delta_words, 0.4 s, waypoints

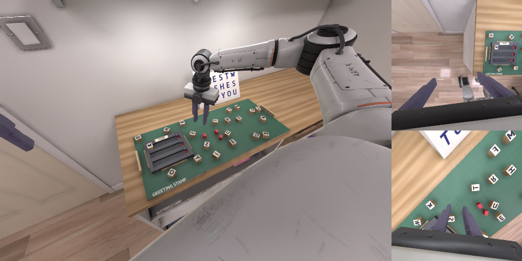R 21 420 450, 0 100 0, 90 0 -43, 36. L -377 195 108, 0 100 0, 82 0 58, 128. Base. Camera 493, 0 74 68, 100 0 0

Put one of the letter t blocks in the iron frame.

R right 75 down 13 away 41 ccw 13 L right 0 tipaway 0 B500500500
